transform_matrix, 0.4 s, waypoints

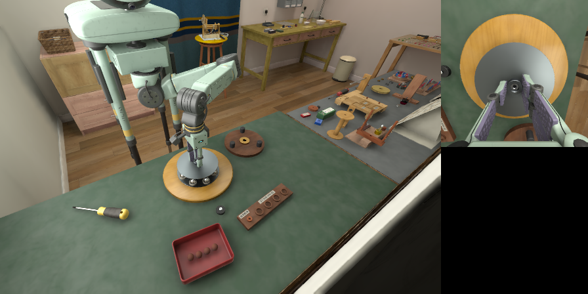R 604 14 82, -1 1 -100, -100 4 1, 28. Base. Camera 1083 -218 619, -61 43 -67, 56 83 2
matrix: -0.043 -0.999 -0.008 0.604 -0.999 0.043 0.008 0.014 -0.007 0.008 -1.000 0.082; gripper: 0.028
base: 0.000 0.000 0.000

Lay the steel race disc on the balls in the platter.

matrix: -0.043 -0.999 -0.008 0.604 -0.999 0.043 0.007 0.014 -0.007 0.008 -1.000 0.063; gripper: 0.000
